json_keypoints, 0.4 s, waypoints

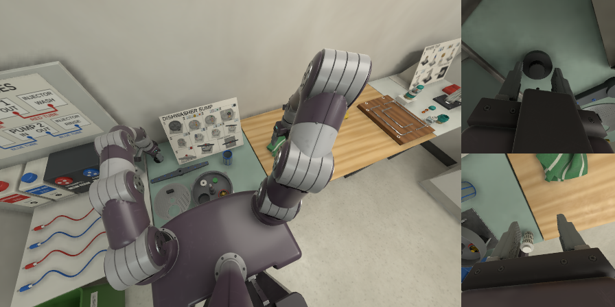R 314 -397 1087, 0 1 -100, -17 -99 -1, 63. L 579 228 883, 0 -1 -100, -72 -70 0, 52. Base. Camera 6 -25 1689, 47 -18 -86, -36 -93 0
{"right": {"points": [314.2, -397.6, 1206.6, 320.6, -356.2, 1086.8, 306.7, -437.5, 1086.4]}, "left": {"points": [578.8, 229.1, 1002.9, 553.2, 203.4, 883.0, 604.7, 253.3, 882.8]}, "base": [0.0, 0.0, 0.000]}

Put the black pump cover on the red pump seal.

{"right": {"points": [314.6, -397.6, 1206.5, 320.8, -356.2, 1086.7, 306.9, -437.5, 1086.3]}, "left": {"points": [579.0, 229.5, 1002.5, 567.9, 217.7, 882.6, 590.7, 239.8, 882.5]}, "base": [0.2, 0.0, 0.000]}
